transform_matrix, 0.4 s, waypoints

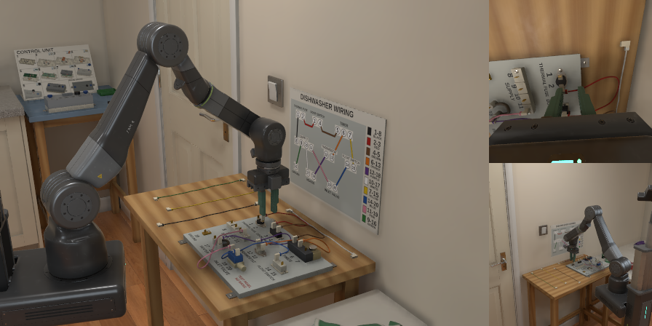R 578 106 61, 0 0 -100, 96 27 0, 26. Base. Camera 215 -1306 723, 19 92 -34, 98 -21 -1
matrix: -0.275 0.962 0.001 0.578 0.962 0.275 0.004 0.106 0.003 0.002 -1.000 0.061; gripper: 0.026
base: 0.000 0.000 0.000

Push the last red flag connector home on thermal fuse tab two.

matrix: -0.274 0.962 -0.001 0.577 0.962 0.274 0.003 0.106 0.003 0.000 -1.000 0.050
